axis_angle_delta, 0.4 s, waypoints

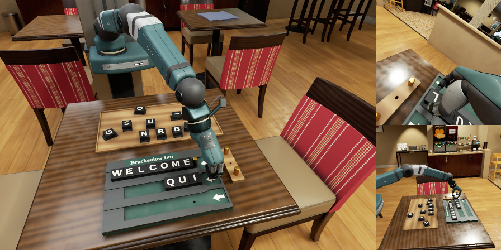R 789 218 818, -15 18 -97, 99 -4 -16, 20, tips 15 22 124, 15 71 126, 6 44 65. Camera 1182 -1 1328, -74 25 -62, 32 95 1

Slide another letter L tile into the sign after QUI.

position: 0.2 -0.1 -0.3; rotation: -0.39 -0.87 -0.31 0.3; gripper: 0.6; thumb: 0.0 0.6 -0.1; index: 0.1 -0.7 -0.1; middle: 0.0 0.1 -0.1
